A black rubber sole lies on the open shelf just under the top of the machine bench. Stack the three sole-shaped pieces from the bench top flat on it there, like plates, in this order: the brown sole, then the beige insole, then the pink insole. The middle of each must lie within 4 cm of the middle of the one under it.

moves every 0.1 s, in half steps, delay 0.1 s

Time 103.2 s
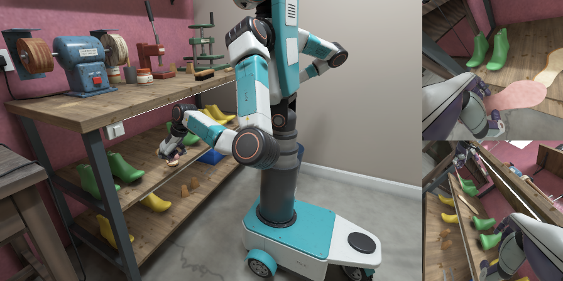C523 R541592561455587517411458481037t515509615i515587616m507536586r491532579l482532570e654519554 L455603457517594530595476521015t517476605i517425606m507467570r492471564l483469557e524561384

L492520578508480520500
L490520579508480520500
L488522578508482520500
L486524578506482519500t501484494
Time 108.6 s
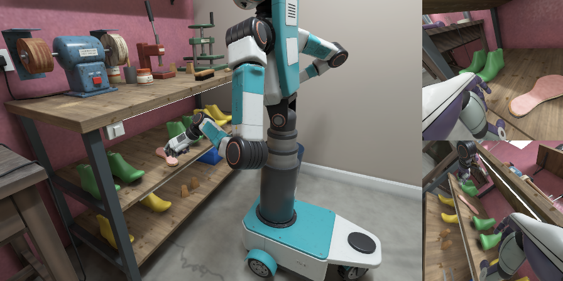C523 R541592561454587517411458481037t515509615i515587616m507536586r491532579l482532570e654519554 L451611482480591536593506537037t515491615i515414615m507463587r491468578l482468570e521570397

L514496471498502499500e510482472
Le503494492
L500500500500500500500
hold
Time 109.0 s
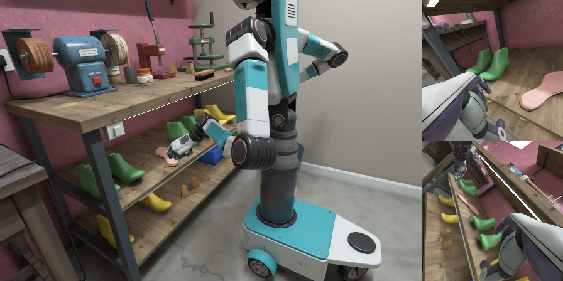C523 R541592561454587517412458481037t515509615i515587616m507536586r491532579l482532570e654519554 L456610473480591536593507535037t515491615i515414615m507463587r491468578l482468570e523565389

hold
hold
L500500500
hold
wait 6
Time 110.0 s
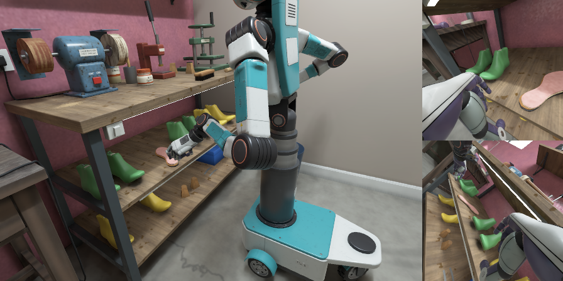C523 R541592561454587517412458481037t515509615i515587616m507536586r491532579l482532570e654519554 L456610473480591536593507536037t515491615i515414615m507463587r491468578l482468570e523565389

hold
R500498500
hold
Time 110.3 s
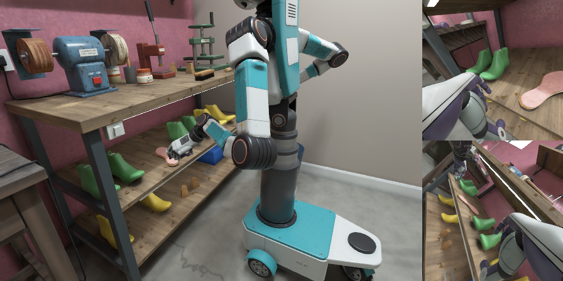C523 R542592561454587517411458481037t515509615i515587616m507536586r491532579l482532570e654519554 L456610473480591536593507535037t515491615i515414615m507463587r491468578l482468570e523565389

hold
hold
R498500499
hold
R502500501
done
